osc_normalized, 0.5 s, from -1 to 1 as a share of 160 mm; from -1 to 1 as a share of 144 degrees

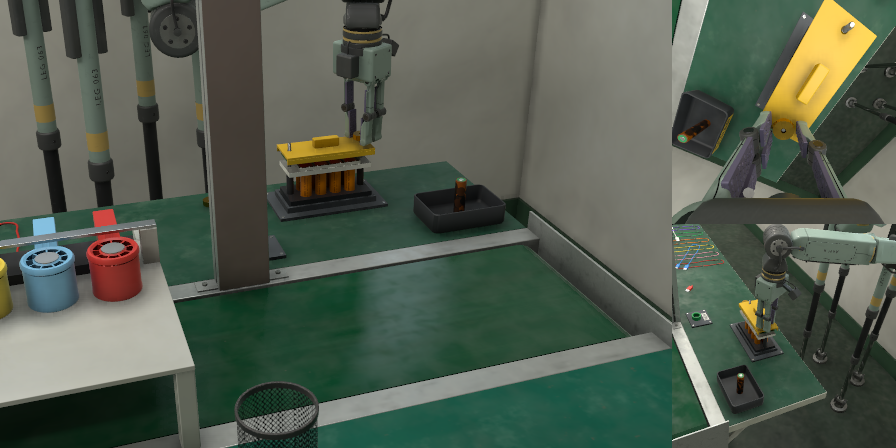R 722 17 124, 0 0 -100, -100 -8 0, 31. Camera 1673 -971 633, -64 63 -45, 70 72 1

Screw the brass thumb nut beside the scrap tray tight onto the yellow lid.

[0.000, -0.002, 0.000, 0.001, 0.000, 0.139, 0.73]
